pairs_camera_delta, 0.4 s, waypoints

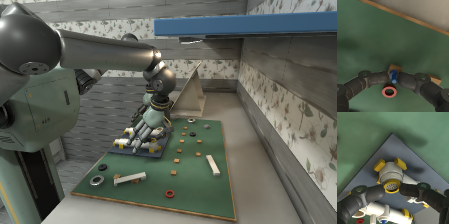R -56 104 655, -18 83 53, -83 16 -54, 17, tips 0 -19 129, 23 83 143, 0 15 131, -23 82 143. L -74 40 914, 2 93 37, 100 -4 5, 9, tips 0 15 129, 23 -103 129, 0 -12 131, -23 -103 129. Base. Camera 397, -2 -93 -37

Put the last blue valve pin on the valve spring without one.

R: position x=+0 y=+0 z=+1 rotation rx=+0.0 ry=+0.0 rz=+0.1 grip=+6 thumb thumb_x=+0 thumb_y=-4 thumb_z=+0 index index_x=+0 index_y=+0 index_z=+0 middle middle_x=+0 middle_y=+4 middle_z=+0 ring ring_x=+0 ring_y=+0 ring_z=-1 | L: position x=-1 y=+0 z=-1 grip=-9 thumb thumb_x=+0 thumb_y=-2 thumb_z=-2 index index_x=+0 index_y=+1 index_z=+1 middle middle_x=+0 middle_y=+5 middle_z=-3 ring ring_x=+0 ring_y=+2 ring_z=+2 | base forward=+0 left=+0 turn_left=+0.0
